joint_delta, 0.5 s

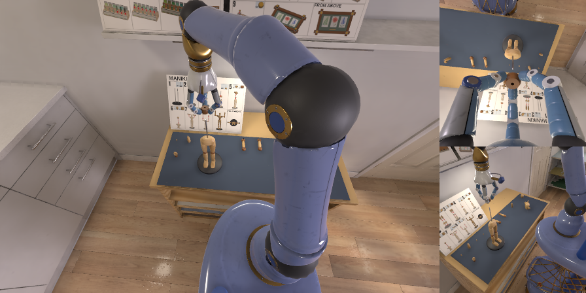R joints -31 17 2 82 -1 81 -34, 443 246 386, 0 0 -100, 39 92 0, 25, tips 0 -21 146, 18 10 146, -18 10 146. Torso joints 577. Base. Camera 12 157 790, 57 5 -82, 9 -100 0

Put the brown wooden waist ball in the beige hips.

R492498501550483444513485t500507497i491495496m510493495
